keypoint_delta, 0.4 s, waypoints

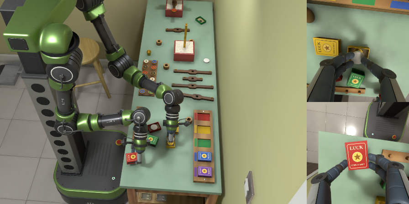R -84 1445 847, -17 98 -2, -15 0 99, 43, tips 0 -30 145, 12 30 147, -12 30 147. L 84 1443 956, 0 100 1, -7 1 -100, 15, tips 0 16 145, 12 -16 147, -12 -16 147. Base. Camera 2259, 0 77 63, 100 0 0

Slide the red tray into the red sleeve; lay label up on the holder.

R500500500498500515502500486t500510498i500492499m500492499 L501500500501499513499500483t500491497i500509497m500509497 B500500500
